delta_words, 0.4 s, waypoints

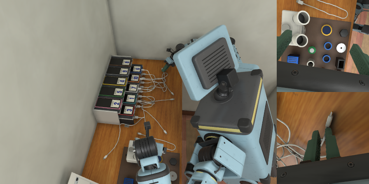R 149 1104 1087, -54 83 -13, 62 49 61, 11. L 16 847 355, 10 91 40, 97 0 -24, 110. Base. Camera 1125, -4 78 62, 100 5 0

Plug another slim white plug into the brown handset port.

R left 1 up 12 away 2 tipaway 3 cw 1 tipright 2 open 5 L near 1 B500500500
